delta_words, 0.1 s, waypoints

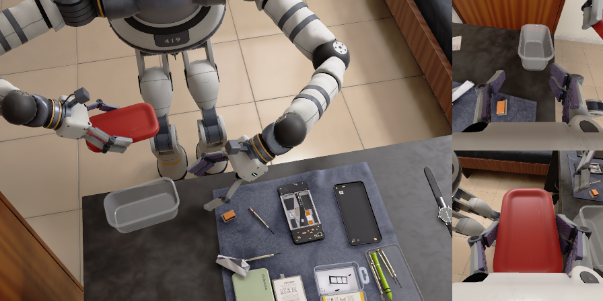R -277 930 677, 73 64 24, 31 0 -95, 97. L -80 961 531, -81 52 -28, -34 -2 94, 84. Camera 1035, -3 84 55, 100 3 0

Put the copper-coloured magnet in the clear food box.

R away 1 tipaway 0 close 17 L right 10 near 10 tipaway 3 ccw 1 tipright 8 close 4
